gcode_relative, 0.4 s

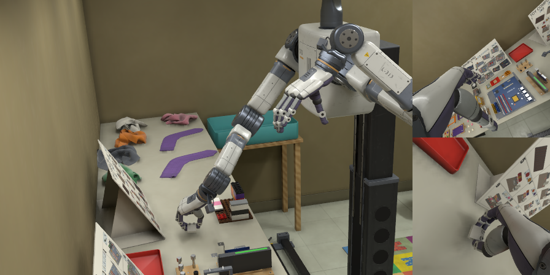R 552 -21 37, -8 -30 -95, 96 -26 0, 26, tips 15 26 124, 24 66 126, 7 68 125, -10 41 57, -21 41 52. L 311 451 537, 0 0 -100, -100 0 0, 96, tips 15 12 123, 21 -106 124, 4 -106 125, -13 -107 122, -28 -104 102. Base. Camera 715 1605 948, -14 -93 -34, -98 17 -7

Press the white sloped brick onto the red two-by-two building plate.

T1 G91 G1 X-26.4 Y-17.8 Z3.7 A-0.2 B0.0 C-16.3 S10.9
T1 M100 (thumb) -0.6 0.0 0.0
T1 M100 (ring) 0.4 1.9 -0.4
